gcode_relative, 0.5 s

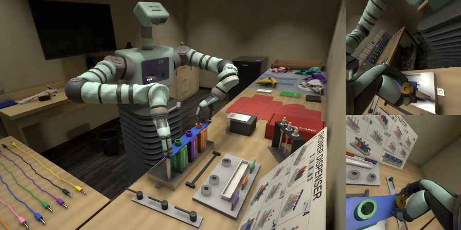R 551 -304 154, 0 0 -100, 83 -55 0, 30, tips 15 18 104, 22 60 106, 6 61 106. L 477 -15 154, 0 0 -100, 48 88 1, 29, tips 13 -18 105, 20 -61 105, 5 -60 105. Base. Camera 1030 -656 544, -71 58 -40, 65 76 -6

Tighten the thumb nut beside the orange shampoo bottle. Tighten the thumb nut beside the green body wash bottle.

T1 G91 G1 X0.1 Y-0.3 Z0.0 A0.1 B0.6 C53.3 S35.3
T1 M100 (thumb) -1.6 1.4 0.8
T1 M100 (index) -0.9 1.0 0.1
T1 M100 (middle) -1.0 -0.5 0.3
T2 G91 G1 X-0.4 Y0.4 Z0.5 A0.0 B-0.1 C53.3 S35.0
T2 M100 (thumb) -1.4 -0.2 0.4
